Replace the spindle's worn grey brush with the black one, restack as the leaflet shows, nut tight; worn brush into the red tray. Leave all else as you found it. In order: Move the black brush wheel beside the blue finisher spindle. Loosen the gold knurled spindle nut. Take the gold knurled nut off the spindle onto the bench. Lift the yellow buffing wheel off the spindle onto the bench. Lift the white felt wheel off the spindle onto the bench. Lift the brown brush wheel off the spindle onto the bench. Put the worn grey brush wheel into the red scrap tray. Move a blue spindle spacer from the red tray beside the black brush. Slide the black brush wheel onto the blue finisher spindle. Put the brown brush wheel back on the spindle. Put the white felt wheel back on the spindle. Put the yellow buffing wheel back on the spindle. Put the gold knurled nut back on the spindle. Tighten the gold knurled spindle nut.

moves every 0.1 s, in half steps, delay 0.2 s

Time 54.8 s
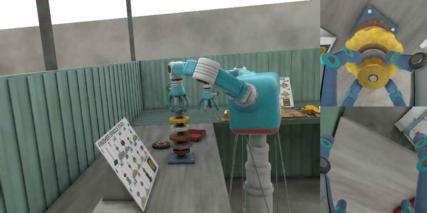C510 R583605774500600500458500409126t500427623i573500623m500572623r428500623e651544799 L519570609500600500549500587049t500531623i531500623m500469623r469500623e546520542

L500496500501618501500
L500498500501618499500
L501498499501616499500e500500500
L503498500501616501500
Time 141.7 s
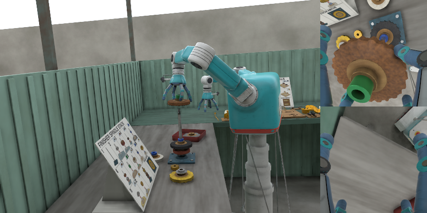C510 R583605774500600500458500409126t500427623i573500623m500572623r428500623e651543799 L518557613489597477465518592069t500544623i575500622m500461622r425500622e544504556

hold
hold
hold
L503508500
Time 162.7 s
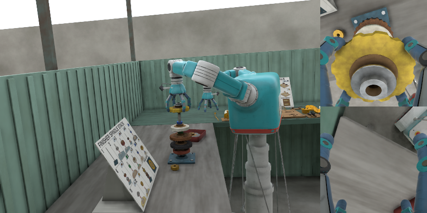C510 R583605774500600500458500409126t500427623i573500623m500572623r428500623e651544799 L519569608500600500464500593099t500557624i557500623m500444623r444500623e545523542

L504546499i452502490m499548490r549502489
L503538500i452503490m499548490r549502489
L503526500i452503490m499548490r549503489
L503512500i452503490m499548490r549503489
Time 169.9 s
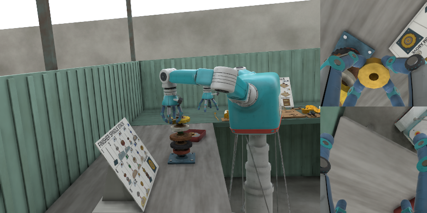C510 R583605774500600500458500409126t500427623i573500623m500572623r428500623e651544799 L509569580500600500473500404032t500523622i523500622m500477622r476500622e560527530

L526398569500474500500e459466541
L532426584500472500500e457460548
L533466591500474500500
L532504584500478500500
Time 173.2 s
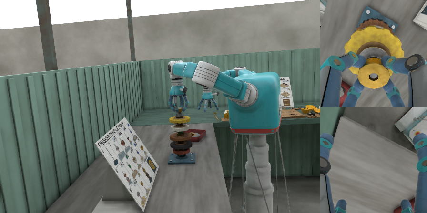C510 R583605774500600500458500409126t500427623i573500623m500572623r428500623e651544799 L519569608500600500442500419032t500523622i522500622m500477622r476500622e545523542

L501500499501612499500i466501478m499535477r534501479
L501500499501612501500i466501478m499535477r534501479
L501500499501614501500i466501478m499535477r534501479
L501500499500614500500i466501478m499535477r534501479
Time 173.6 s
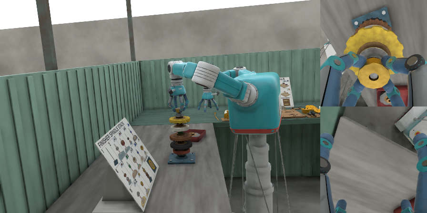C510 R583605774500600500458500409126t500427623i573500623m500572623r428500623e651544799 L519569608500600500401500490032t500523622i522500622m500477622r476500622e545523541

L501500499501612499500i467501478m499535477r534501478e500500500
L501500499501612499500i467501477m499535476r534501478
L501500499501612501500i467501478m499535477r534501479
L501500499501612501500i467501478m499535477r534501478
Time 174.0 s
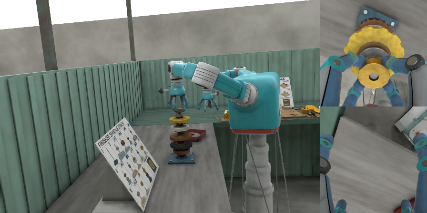C510 R583605774500600500458500409126t500427623i573500623m500572623r428500623e651544799 L519569608500600500426500568032t500523622i522500622m500477622r476500622e545524541

L501500499501612499500i467501478m499535477r534501478
L501500499501612499500i467501478m499535476r534501478e501496501
L503500497500612500500i467501478m499535476r534501478
L503500497501612501500i467501478m499535476r534501478
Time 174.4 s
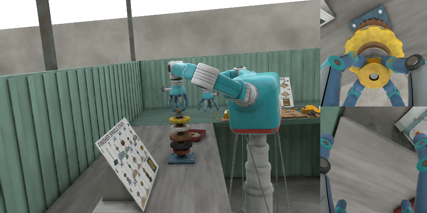C510 R583605774500600500458500409126t500427623i573500623m500572623r428500623e651544799 L519569608500600500501500600032t500523622i522500622m500477622r476500622e545524541

L503500497501612499500i467501478m499534477r534501478
L503500497501614499500i467501478m499534477r534501478
L503500497500614500500i467501478m499534477r534501478
L503500497500612500500i467501478m499534477r534501478
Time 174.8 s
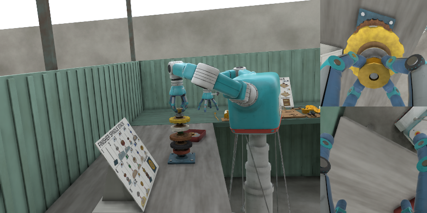C510 R583605774500600500458500409126t500427623i573500623m500572623r428500623e651544799 L519569608500600500576500565032t500523622i522500622m500477622r476500622e545525541

L503500497500612500500i467501478m499534477r534501478
L503500497501612499500i467502478m499535477r534502478e501500499
L503500497501612499500i467502478m499535477r534502478
L500500497500612500500i467502478m499535477r534502478
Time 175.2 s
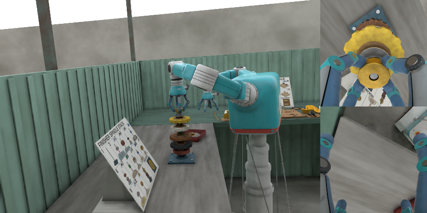C510 R583605774500600500458500409126t500427623i573500623m500572623r428500623e651544799 L519569608500600500599500487032t500523622i522500622m500477622r477500622e544526541

L500500497500612500500i467502478m499535477r534502478
L500500497500604500500i467502478m499534477r534502478
L500500497500566500500i467502478m499535477r534502478
L500500497500524500500i467502478m499535477r534502478
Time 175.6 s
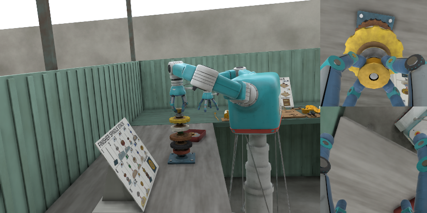C510 R583605774500600500458500409126t500427623i573500623m500572623r428500623e651544799 L519569608500600500558500419032t500523622i523500622m500477622r477500622e544527541

Li467502478m499535476r534502478
Li467502478m499535476r534502478
Lt500481490i473501485m499528484r527501485
Lt500493497i490501496m500510496r510501496
L500500497500496500500t500501500i501500500m500499500r499500500
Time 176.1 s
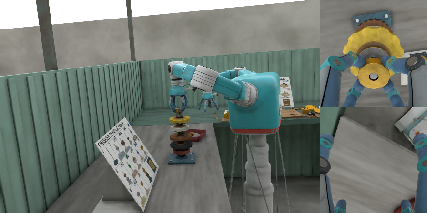C510 R583605774500600500458500409126t500427623i573500623m500572623r428500623e651544799 L519569608500600500549500413033t500523622i523500622m500477622r476500622e543527541

L501500499500490500500t500502500i502500500m500498500r498500500
L501500499500480500500t500503500i502500500m500498500r497500500e504494499
L500500500500442500500t500503500i502500500m500498500r497500500
L500496500500404500500i502500500m500498500r498500500
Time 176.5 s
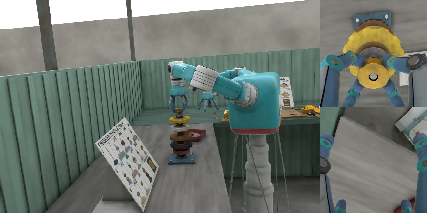C510 R583605774500600500458500409126t500427623i573500623m500572623r428500623e651544799 L519570608500600500555500417038t500525622i525500622m500474622r474500622e544526541

L501496499500386500500t500501500
L501496499500382500500
L501496499500382500500
L500496500499382499500t500502500i502500500m500498500r498500500e503492500
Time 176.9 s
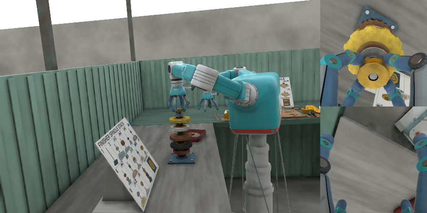C510 R583605774500600500458500409126t500427623i573500623m500572623r428500623e651544799 L519569608500600500598500481042t500528622i527500622m500472622r472500622e544526541

L500498500499382499500t500503501i503500501r498500501
L501498501499382501500m500498501r498500501
L501498499499382501500m500498501
L501496499500382500500i501500500r499500500
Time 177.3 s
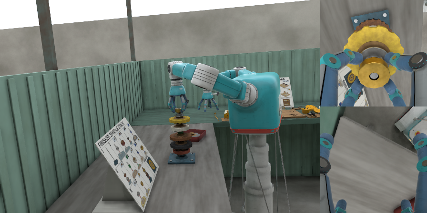C510 R583605774500600500458500409126t500427623i573500623m500572623r428500623e651544799 L519569608500600500577500564046t500530623i530500623m500471622r470500623e544525541

L501496499500382500500i501500500r499500500
L503498500499382499500t500501500e503492500
L501498499499382499500
L501496499499384501500
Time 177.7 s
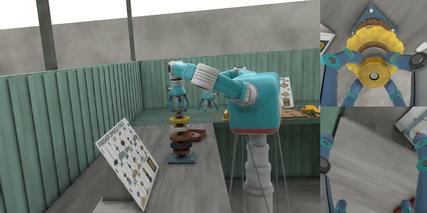C510 R583605774500600500458500409126t500427623i573500623m500572623r428500623e651543799 L519569608500600500499500600048t500531623i531500623m500469623r469500623e545524541

L501496499499382501500
L500496500497382500500
L500496500499382499500
L503498500500382500500
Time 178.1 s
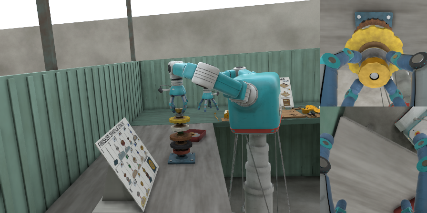C510 R583605774500600500458500409126t500427623i573500623m500572623r428500623e651543799 L519569608500600500422500563048t500531623i531500623m500469623r469500623e545524541

L503498500499382501500e506490500
L501496499499384501500
L500496500500384500500
L501498499499382499500
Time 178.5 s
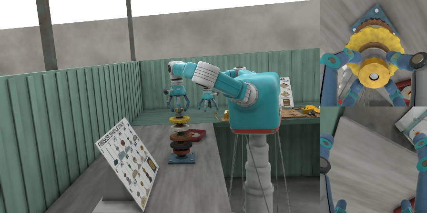C510 R583605774500600500458500409126t500427623i573500623m500572623r428500623e651544799 L519569608500600500402500480048t500531623i531500623m500469623r469500623e546523542

L501498499499382499500
L501496501499382501500
L500496500499382501500
L501496499500390500500
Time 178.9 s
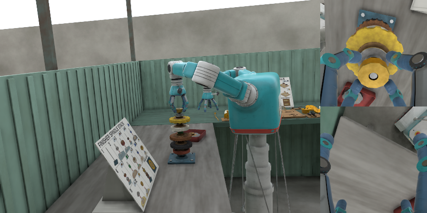C510 R583605774500600500458500409126t500427623i573500623m500572623r428500623e651544799 L519569608500600500454500411048t500531623i531500623m500469623r469500623e545523542

L501498499500432500500
L501498499500476500500
hold
hold
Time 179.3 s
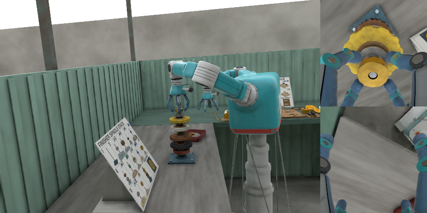C510 R583605774500600500458500409126t500427623i573500623m500572623r428500623e651544799 L519569608500600500504500400048t500531623i531500623m500469623r469500623e546523542

L501498501t500497500i496500500m500504500r503500500
L501498501500504500500t500489500i490500500m500505500r510500500
L501496501500508500500i493500500m500505500
L501496501500518500500t500496500i495500500m500505500r504500500
L501498501500556500500t500501500i501500500m500505500r499500500e501494501
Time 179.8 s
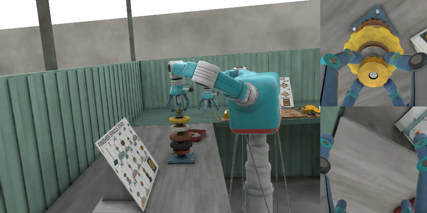C510 R583605774500600500458500409126t500427623i573500623m500572623r428500623e651544799 L519569608500600500502500400039t500526623i526500623m500473623r474500623e545523542

L500498503500596500500t500498499i498500499m500501499r502500499
L501498501503614500500t500487495i484500493m500514494r517500493
L501498499503618500500t500478490i472500486m500524488r527500486
L500498500501618501500t500476488i469500483m500527485r530500484
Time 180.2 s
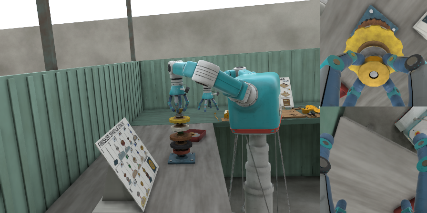C510 R583605774500600500458500409126t500427623i573500623m500572623r428500623e651544799 L519569608500600500453500411037t500526624i526500623m500476623r475500623e545522542

L500496500500618500500t500480491i474500487m500523489r525500488
L500496500500618500500t500480490i473501486m500523488r525501487e500498500
L500496500503618500500t500481491i475501488m500521490r523501489
L500496500503618500500t500480490i473501486m500524488r525501487
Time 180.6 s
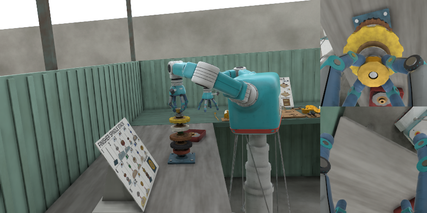C510 R583605774500600500458500409126t500427623i573500623m500572623r428500623e651544799 L519569608500600500402500480033t500524623i524500623m500477622r477500623e545523542

L500496500501618501500t500478489i471501484m500526486r528501485
L500496500501618501500t500476488i469501482m500528484r530501483
L499496501503618500500i469501482r530501483
L499496501501618499500t500477488i469501483r529501483e499498501
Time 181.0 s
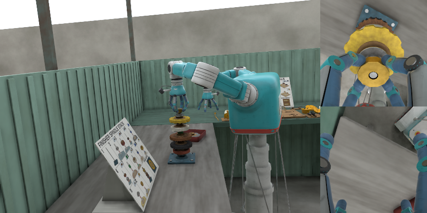C510 R583605774500600500458500409126t500427623i573500623m500572623r428500623e651544799 L519569608500600500422500563033t500523623i524500623m500477622r477500623e545524542

L500496503501618501500t500478488i470501483r529501483
L500496503501618501500i471501484m500527485r529501484
L500496503503618500500t500478489i471501484r528501484
L500496503501618499500i471501484r528501484
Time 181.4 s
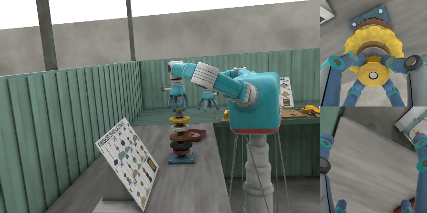C510 R583605774500600500458500409126t500427623i573500623m500572623r428500623e651544799 L519569608500600500500500600033t500523623i524500623m500477622r477500623e544524542

L500496503501618499500i471501484r528501484e500498500
L500496503503618500500i471502484m500526486r528502484
L500496503503618500500i471502484r528502484
L500496503503618500500i472502485r528502485
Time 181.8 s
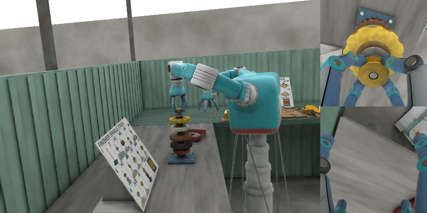C510 R583605774500600500458500409126t500427623i573500623m500572623r428500623e651544799 L519569608500600500577500564033t500523623i524500623m500477622r477500623e544525542

L500496503501618501500t500478489i472502485r528502485
L500496503501618501500i472502485r528502485
L501498504501618499500i472502485r528502485e499498501
L501498501501618499500i472502485m500525487r528502485
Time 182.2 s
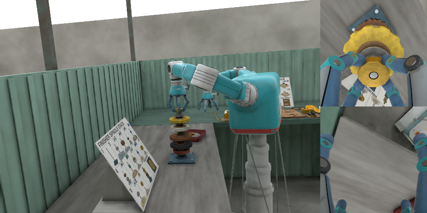C510 R583605774500600500458500409126t500427623i573500623m500572623r428500623e651544799 L519569608499600500598501481033t500524623i524500623m500477622r477500623e544526541

L501496501500610500500i472502485r528502485
L503496503500570500500i472502485r527502485
Li472502485r527502485
Li472503485r527503485
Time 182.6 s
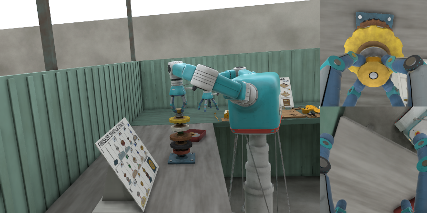C510 R583605774500600500458500409126t500427623i573500623m500572623r428500623e651544799 L519569608500600499553500415033t500524623i524500623m500477622r477500623e543526542

Li472503485r527503485
L501496501t500483492i478502490m500519491r521502490
Lt500494498i492501498m500507498r508501498
L501496501500496500500t500501500i501500500m500499500r499500500
L501498501500492500500t500502500i502500500m500498500r498500500
L500498500500482500500t500503500i503500500m500497500r497500500
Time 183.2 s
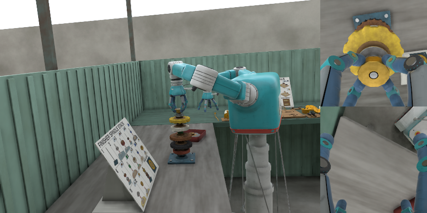C510 R583605774500600500458500409126t500427623i573500623m500572623r428500623e651544799 L519569608500600500550500413035t500525624i525500623m500476623r476500623e543526542

L501498499500442500500t500503500i504500500m500496500r496500500
L501498499500402500500t500505499i505500500m500495500r495500500
L501498499500386500500
L501498499499384499500t500502500m500497501r497500500
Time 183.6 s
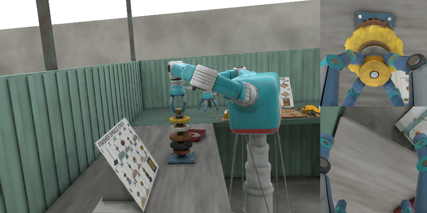C510 R583605774500600500458500409126t500427623i573500623m500572623r428500623e651544799 L519569608500600500581500441043t500529624i529500623m500472623r472500623e543526542

L501498499499382499500e503494500
L501498499499382501500m500498500
L503496500499382501500m500499500
L503498500500382500500
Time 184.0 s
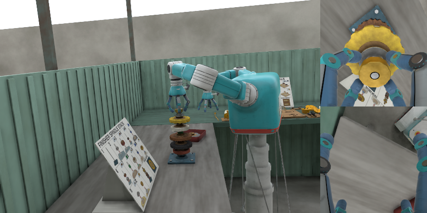C510 R583605774500600500458500409126t500427623i573500623m500572623r428500623e651544799 L519569608500600500597500524049t500531624i531500623m500469623r469500623e544525542

L500498500500382500500
L501498499500382500500e504492501
L501498499499382499500
L501496499499384499500
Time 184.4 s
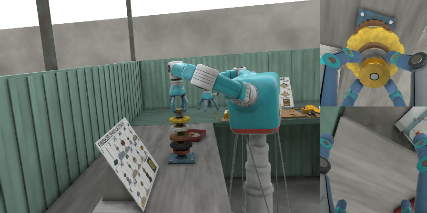C510 R583605774500600500458500409126t500427623i573500623m500572623r428500623e651544799 L519569608500600500542500591049t500531624i531500623m500469623r469500623e544525542

L501498499497384500500
L500498500499382501500
L501498501499382501500
L501498499499382501500e503492503
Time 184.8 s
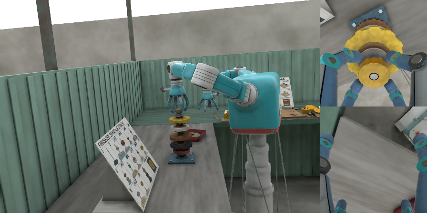C510 R583605774500600500458500409126t500427623i573500623m500572623r428500623e651544799 L519569608500600500457500590049t500531624i531500623m500469623r469500623e544524542

L501498499499382499500
L501496499500382500500
L501498499499382501500
L501498499499382501500
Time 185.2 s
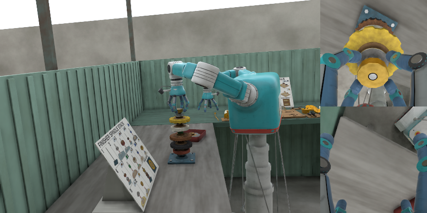C510 R583605774500600500458500409126t500427623i573500623m500572623r428500623e651544799 L519569608500600500403500524049t500531624i531500623m500469623r469500623e545523542

L501498501499382499500
L501498501499382499500
L501498499500382500500e504492501
L501498499499384501500
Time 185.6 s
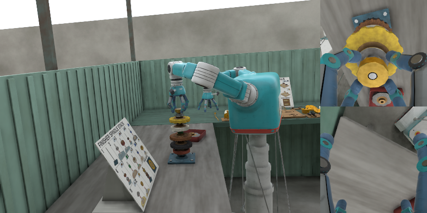C510 R583605774500600500458500409126t500427623i573500623m500572623r428500623e651544799 L519569608500600500420500440049t500531624i531500623m500469623r469500623e545523542

L501496499499384501500
L501498499499390499500
L501498499500430500500
hold
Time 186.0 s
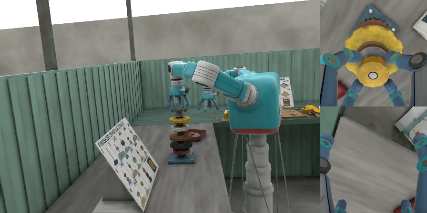C510 R583605774500600500458500409126t500427623i573500623m500572623r428500623e651544799 L519569608500600500493500400049t500531624i531500623m500469623r469500623e545522542

L501498501500496500500
hold
hold
L501498499500502500500t500495500i495500500m500504500r505500500
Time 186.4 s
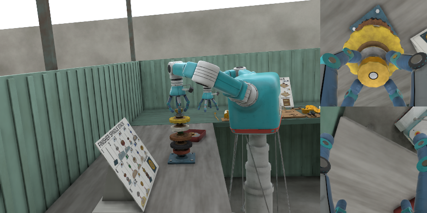C510 R583605774500600500458500409126t500427623i573500623m500572623r428500623e651544799 L519569608500600500505500400049t500531624i531500623m500469623r469500623e545522542

L501498499500504500500t500494500m500510500
L501496499500508500500t500494500i494500500m500505500r505500500
L500496500500518500500t500494500i494500500m500505500r505500500
L500498500501556501500t500497500i494500500m500505500r505500500
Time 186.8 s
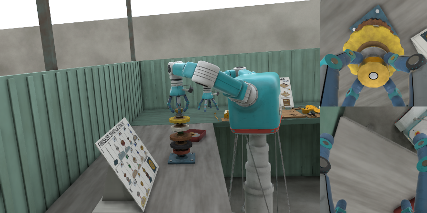C510 R583605774500600500458500409126t500427623i573500623m500572623r428500623e651544799 L519569608500600500501500400038t500526624i527500623m500475623r473500623e545522542

L500498500501596501500t500497499i497500499m500502499r502500499
L500498500501614499500t500487494i483500492m500516493r515500493e500498500
L500498500501618499500t500479489i472500484m500528484r526500485
L500498500501618501500m500527485r524500487
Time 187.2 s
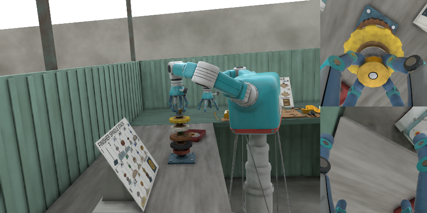C510 R583605774500600500458500409126t500427623i573500623m500572623r428500623e651543799 L519570608500600500444500417035t500524624i525500624m500476623r477500623e545523542

L500496500501618501500i472500485m500527485r524500487
L500496500501618501500t500479489i470500483m500530483r526500485
L500496500503618500500m500530482r527500484
L500496500503618500500m500531482e503496500
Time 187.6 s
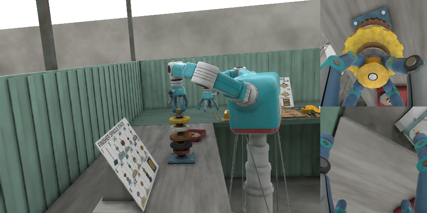C510 R583605774500600500458500409126t500427623i573500623m500572623r428500623e651543799 L519570608500600500400500491033t500523623i524500623m500477623r478500622e545524542

L500496500501618501500
L500496500501618501500
L499496499503618500500
L497496500503618500500
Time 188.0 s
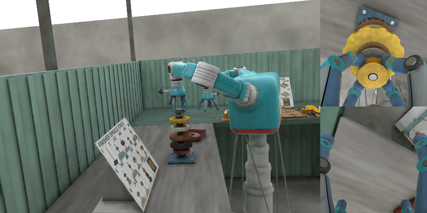C510 R583605774500600500458500409126t500427623i573500623m500572623r428500623e651544799 L519570608500600500430500571032t500523623i524500623m500477623r478500622e545524542

L499496501501618501500
L499496501501618501500
L499496501503618500500e500498503
L499496501503620500500
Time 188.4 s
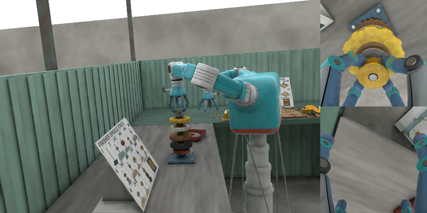C510 R583605774500600500458500409126t500427623i573500623m500572623r428500623e651544799 L519570608500600500511500599032t500523623i524500623m500477623r478500622e544525542

L499496501503620500500
L499496501501618499500
L497496503500618500500
L499496504503618500500
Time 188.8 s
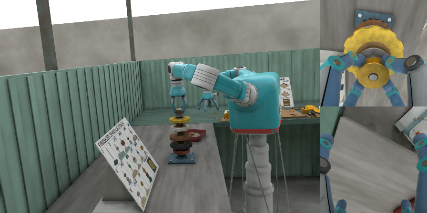C510 R583605774500600500458500409126t500427623i573500623m500572623r428500623e651544799 L519570608500600500584500554032t500523623i524500623m500477623r478500622e544525541

L500496503503618500500e500500500
L500496503503618500500
L500496503501618501500
L500496503503618500500
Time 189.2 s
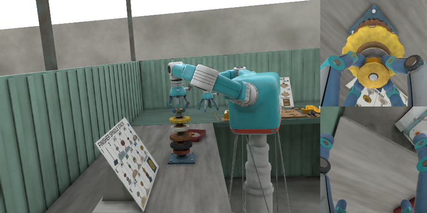C510 R583605774500600500458500409126t500427623i573500623m500572623r428500623e651544799 L519570608500600500595500469032t500523623i524500623m500477623r478500622e544526541

L500496503501610499500
L500496503500570500500e499496504
hold
Lt500478488i469500482r527500485
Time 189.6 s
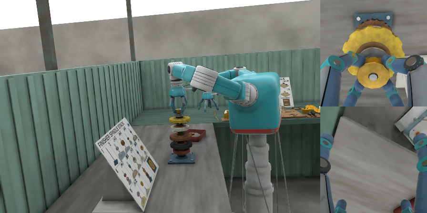C510 R583605774500600500458500409126t500427623i573500623m500572623r428500623e651544799 L519570608500600500550500413032t500523623i524500623m500477622r478500622e543527542

hold
Lt500483492i476500488m500524488r521500490
L501496501t500494498i491500497m500509497r508500497
L503496500500496500500t500501500i501500500m500499500r499500500
L503496500500492500500t500502500i502500500m500498500r498500500
L503496500500482500500t500503500i503500500m500497500r497500500
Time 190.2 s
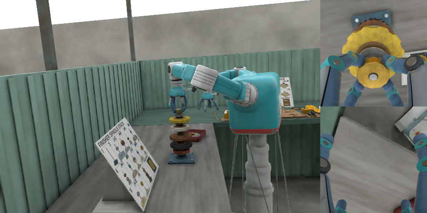C510 R583605774500600500458500409126t500427623i573500623m500572623r428500623e651544799 L519570608500600500549500413035t500524623i525500623m500476623r477500622e544526541

L504496499500442500500t500504500i504500500m500496500r497500500
L503498497499402499500t500505500i504500500m500494500r494500500
L501498499499386499500i504500500
L500498500500384500500
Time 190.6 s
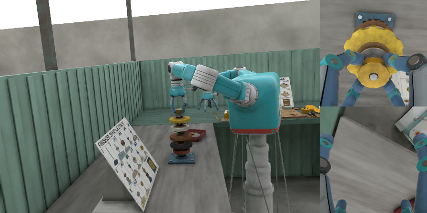C510 R583605774500600500458500409126t500427623i573500623m500572623r428500623e651544799 L519570608500600500580500440044t500529623i529500623m500472623r472500622e544526541

L500496500499382501500r498500501
L501496499497382500500e503492500
L501498499499382499500
L501498499500382500500
